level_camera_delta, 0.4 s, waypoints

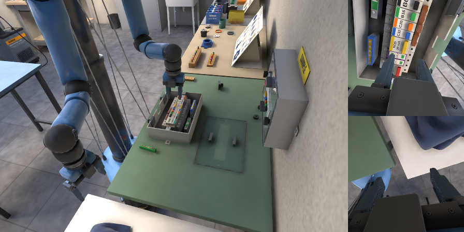R -327 606 366, 0 100 0, -45 0 -89, 94. L -49 614 829, -4 100 1, -97 -4 22, 45. Base. Camera 738, -6 67 74, 100 8 0

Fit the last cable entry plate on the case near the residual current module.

R500500500 L627527603500492498500
